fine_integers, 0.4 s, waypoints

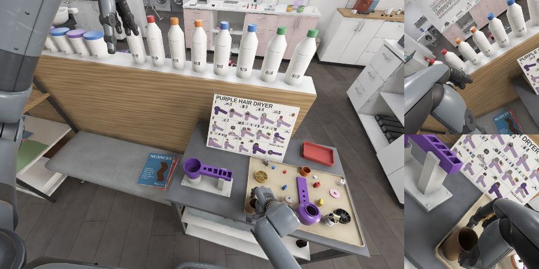R 400 -189 911, 2 1 -100, 100 1 2, 26, tips 17 17 123, 26 75 125, 6 44 68, -13 40 60. L 562 251 1471, 0 0 -100, -100 0 0, 96, tips 17 13 122, 29 -106 123, 6 -107 125, -18 -107 121. Base. Camera 128 8 1625, 66 7 -75, 10 -99 0
39988,-18915,91149,22013,22285,380,2605,1669,1685,12325,2607,7482,12490,560,4398,6821,-1325,4038,6030,56158,25073,147076,22211,-22212,-5,9600,1684,1263,12196,2906,-10597,12349,560,-10689,12459,-1799,-10703,12099,0,0,0

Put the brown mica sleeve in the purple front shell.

40019,-18898,92364,22012,22285,382,1142,1775,2473,12232,2507,6684,12378,560,4399,6418,-1324,4137,5774,56179,25065,147095,22210,-22210,-8,9600,1684,1262,12196,2906,-10597,12349,560,-10689,12459,-1799,-10703,12099,1,0,-1
